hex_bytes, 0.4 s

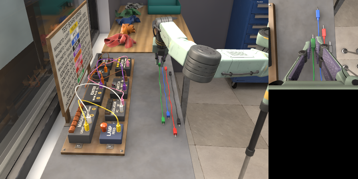R 122 526 1125, 0 90 45, 99 5 -10, 11. Base. Camera 594, -1 52 85, 100 2 0

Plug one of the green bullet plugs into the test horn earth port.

A2B67078087F4E79F8FFF800800800
